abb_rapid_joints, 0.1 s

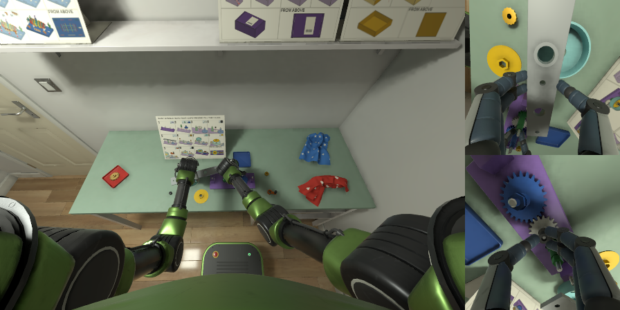R joints -32 17 61 -36 -60 -111, 540 3 862, -4 0 -100, -91 40 4, 8, tips 0 -13 145, 12 12 147, -12 12 146. L joints -3 1 88 -16 -52 -155, 535 222 901, -1 0 -100, 96 29 -1, 42, tips 0 30 145, 12 -30 147, -12 -30 146. Torso joints 803. Base. Head 0 57. Camera 104 1 1795, 54 0 -84, 0 -100 0
T_ROB_R: MoveAbsJ [-32.1,17.3,60.5,-36.5,-60.4,-110.8], vmax, fine, tool0;
T_ROB_R: g_MoveTo 8.1;
T_ROB_R: Set_thumb [0.0,-13.1,144.9];
T_ROB_R: Set_index [11.5,12.3,146.5];
T_ROB_R: Set_middle [-11.5,11.9,145.7];
T_ROB_L: MoveAbsJ [-2.8,1.1,87.8,-15.9,-51.8,-154.6], vmax, fine, tool0;
T_ROB_L: g_MoveTo 42.4;
T_ROB_L: Set_thumb [0.0,30.0,145.2];
T_ROB_L: Set_index [11.5,-29.5,146.6];
T_ROB_L: Set_middle [-11.5,-29.5,146.2];
Set_torso [802.6];
Set_base [0.0,0.0,0.0];
Set_head [0.1,57.3];

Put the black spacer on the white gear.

T_ROB_R: MoveAbsJ [-32.1,17.8,58.2,-37.1,-58.9,-109.5], vmax, fine, tool0;
T_ROB_R: g_MoveTo 0.0;
T_ROB_R: Set_thumb [0.0,-6.4,142.2];
T_ROB_R: Set_index [11.5,5.6,144.1];
T_ROB_R: Set_middle [-11.5,7.4,144.5];
T_ROB_L: MoveAbsJ [-2.8,1.1,87.8,-15.9,-51.9,-154.6], vmax, fine, tool0;
T_ROB_L: g_MoveTo 27.5;
T_ROB_L: Set_thumb [0.0,13.8,140.7];
T_ROB_L: Set_index [11.5,-16.9,143.5];
T_ROB_L: Set_middle [-11.5,-15.7,142.5];
